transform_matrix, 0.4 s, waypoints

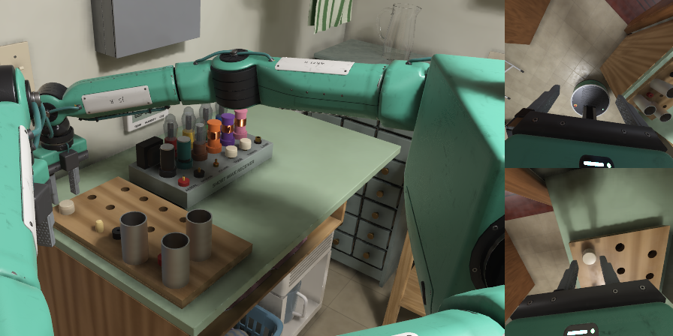R 809 -307 970, 1 -1 -100, -46 -89 1, 42. L 622 136 1165, 0 0 -100, 0 -100 0, 110. Base. Camera 310 555 1572, 9 -87 -49, -99 -14 6
right matrix: 0.885 -0.465 0.005 0.809 -0.465 -0.885 -0.009 -0.307 0.009 0.005 -1.000 0.970; gripper: 0.042
left matrix: 1.000 0.000 -0.002 0.622 0.000 -1.000 0.001 0.136 -0.002 -0.001 -1.000 1.165; gripper: 0.110
base: 0.000 0.000 0.000

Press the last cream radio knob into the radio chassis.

right matrix: 0.881 -0.472 0.008 0.809 -0.472 -0.881 -0.001 -0.307 0.008 -0.002 -1.000 0.940
left matrix: 1.000 0.000 -0.001 0.623 0.000 -1.000 0.001 0.136 -0.001 -0.001 -1.000 1.165
